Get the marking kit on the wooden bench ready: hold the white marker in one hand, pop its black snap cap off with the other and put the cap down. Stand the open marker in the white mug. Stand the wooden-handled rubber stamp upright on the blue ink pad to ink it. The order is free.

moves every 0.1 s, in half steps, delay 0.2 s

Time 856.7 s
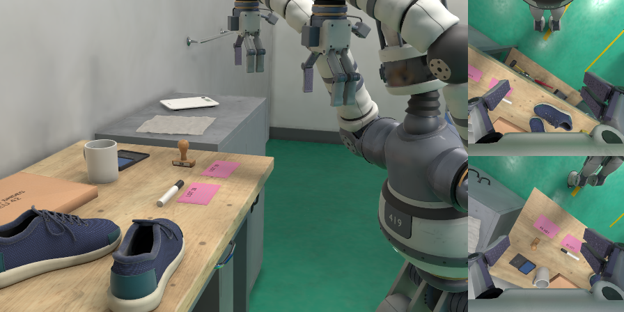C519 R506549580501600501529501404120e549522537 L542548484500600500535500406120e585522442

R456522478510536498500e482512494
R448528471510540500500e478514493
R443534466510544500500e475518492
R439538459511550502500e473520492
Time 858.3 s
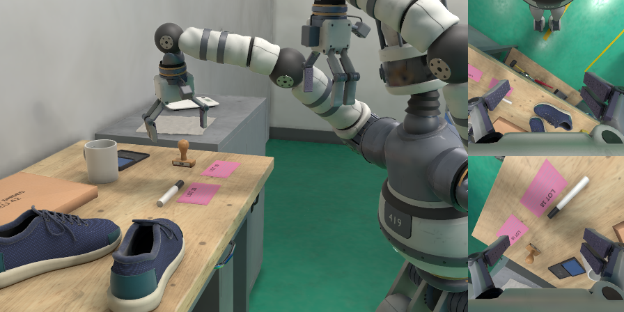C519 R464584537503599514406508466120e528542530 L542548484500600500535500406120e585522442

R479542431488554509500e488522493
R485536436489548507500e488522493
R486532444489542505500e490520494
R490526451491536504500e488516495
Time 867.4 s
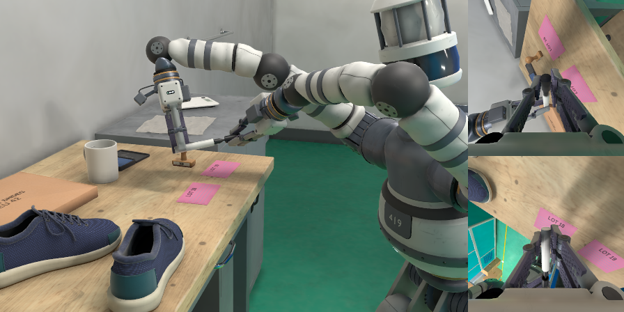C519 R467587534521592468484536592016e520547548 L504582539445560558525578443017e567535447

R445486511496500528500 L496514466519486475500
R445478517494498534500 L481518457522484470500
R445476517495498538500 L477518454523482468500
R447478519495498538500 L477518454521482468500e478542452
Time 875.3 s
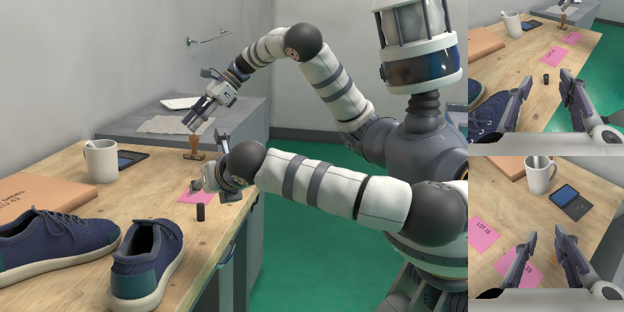C519 R471588586433571477464496593037e539528541 L488591478470550581594500535050e566571404

R517500527497534505500e487522462
R517502529495536505500e492518467
R517502527495534503500
R514502525497532503500
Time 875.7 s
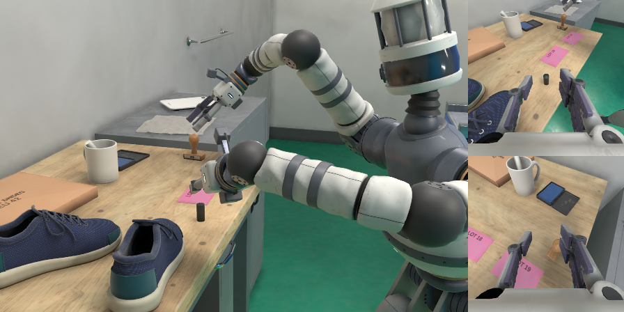C519 R474587590427568490485498599052e537531534 L488590478469550581594500535050e566570404

R511500520499524502500
R507500513499516502500
R504500507
R503500503500504500500
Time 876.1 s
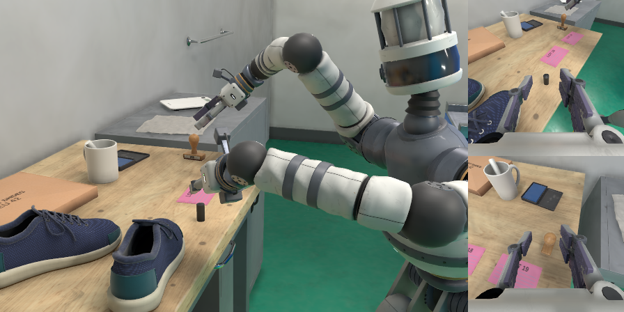C519 R477588594425566501502500600052e537532531 L488591478470550581594500535050e566571404

hold
R500500500500502500500
hold
hold
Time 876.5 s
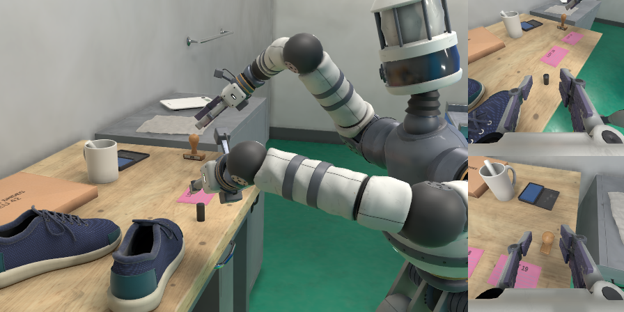C519 R477588595425566503504500600052e538532530 L488591478470550581594500535050e566571404

hold
R500514502
R499526504
R495542505
R489546507e474520510
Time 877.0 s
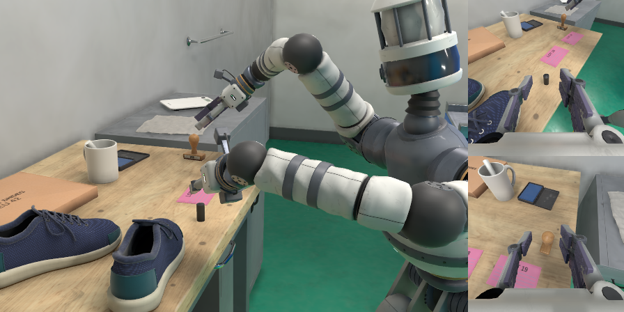C519 R477590595425566503504500600052e537533531 L488591478469550581594500535050e566571404

R483544506
R476534504
R476526502
R479520499
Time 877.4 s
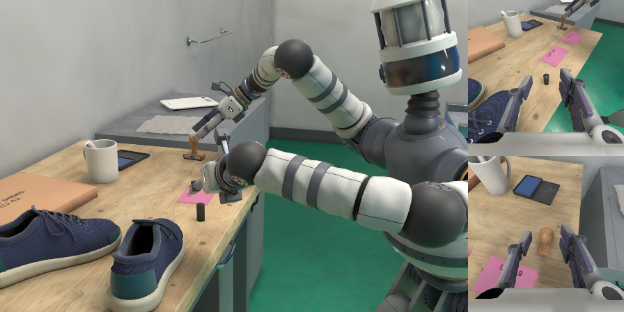C519 R473598596425566503504500600052e532536533 L488591478469550581594500535050e566571404

R487512499
hold
hold
R500500502
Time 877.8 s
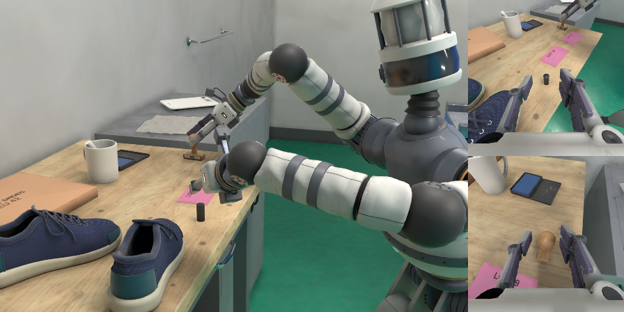C519 R471601596425566503504500600052e530538534 L488591478469550581594500535050e566571404

hold
R498500500500500500460
R500500500500500500460
R500500500500500500460
hold
R500500500500500500460
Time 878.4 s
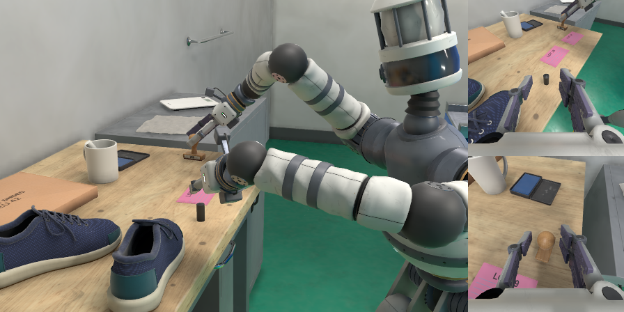C519 R471601597425566503504500600045e530538534 L488591478470550581594500535050e566571404

R500500500500500500490
R502492500500500500490
R502482500500500500490
R493466498
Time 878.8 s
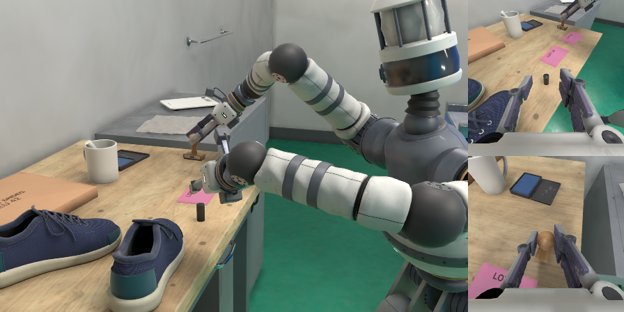C519 R471601597425566503504500600029e530538534 L488591478470550581594500535050e566571404

R478454493e509496487
R451458485
R423478477500502500500
R401494474e475530492
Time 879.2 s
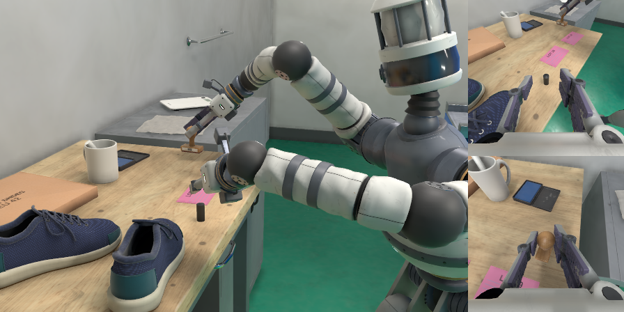C519 R466593595426567503504500600029e532537532 L488591478470550581594500535050e566571404

R393500474500504502500e468538497
R391500473e468540504
R393502472500504502500e465542510
R391500473e463544519
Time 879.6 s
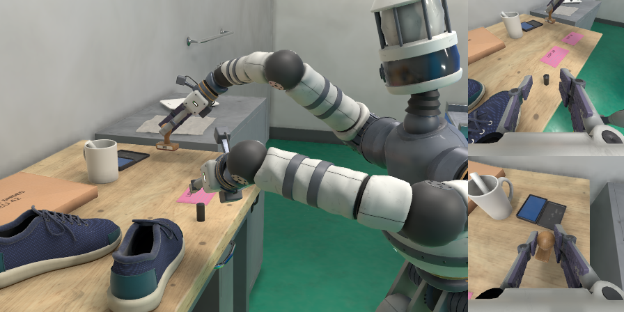C519 R446593590426567504506500600029e526544532 L488591478469550581594500535050e566571404

R393498472501504504500e466544522
R399504475e464548531
R412500476e469544532
R430496484
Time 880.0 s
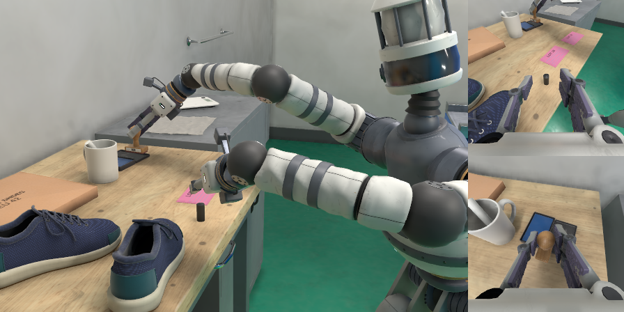C519 R425593585427568507508500600029e519553537 L488591478470550581594500535050e566571404

R454502488499502502500
R472498494
R485498497
R494500499
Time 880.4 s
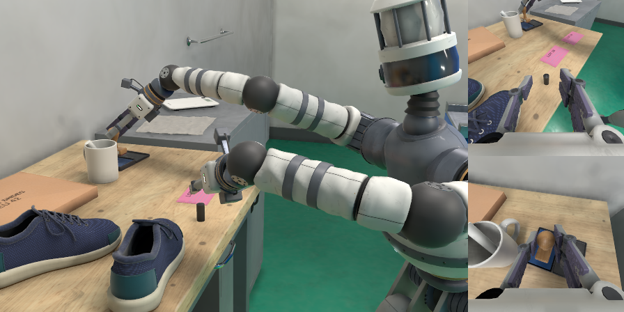C519 R415593582426567507509500600029e515558543 L488591478469550581594500535050e566571404

hold
hold
hold
R500508500
R500514500
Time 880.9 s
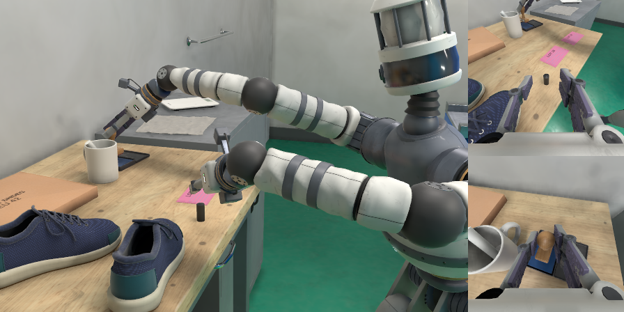C519 R414593582426566507509500600029e515559544 L488591478469550581594500535050e566571404

R500520500
R500522500
R501522498
R501518498
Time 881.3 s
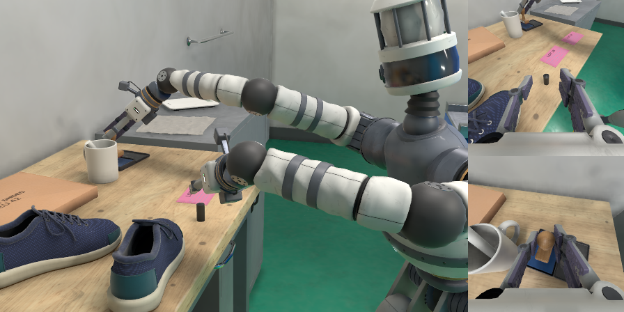C519 R414595582426566507509500600029e514560543 L488591478470550581594500535050e566571404

R500510500
hold
hold
hold
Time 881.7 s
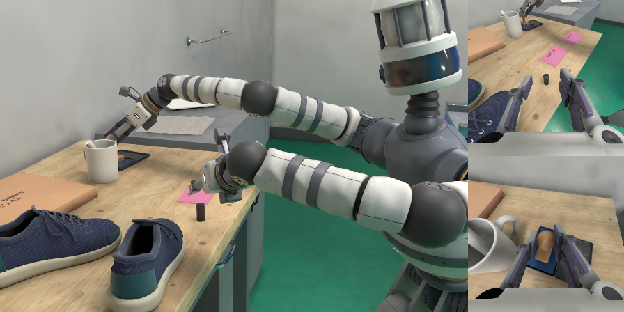C519 R414598582425566507509500600029e514561543 L488590478469550581594500535050e566571404

R500504500500500500531
hold
hold
hold
hold
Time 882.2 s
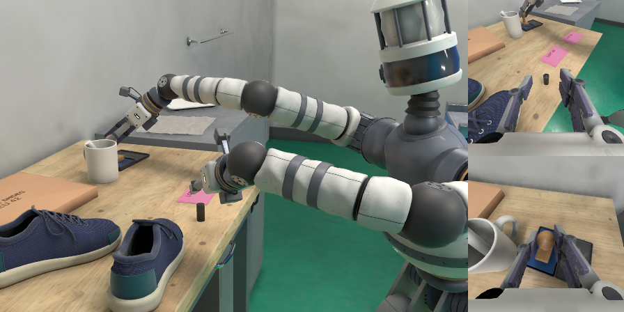C519 R414598582425566507509500600033e514561542 L488591478470550581594500535050e566571404

hold
R502494500
R508484500
R518464498
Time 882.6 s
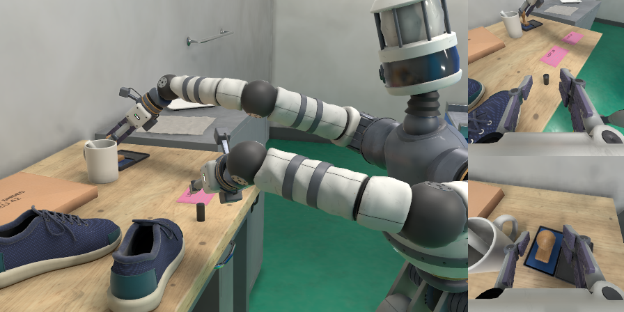C519 R414598582425566507509500600060e514560542 L488591478470550581594500535050e566571404

R528446497e516470482
R534432496e520466479
R536430497
R533436498
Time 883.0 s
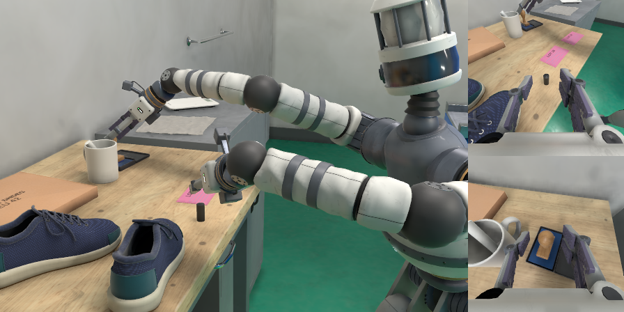C519 R418591582425566507509500600060e517555539 L488591478470550581594500535050e566571404

R524456498
R514472499
hold
hold
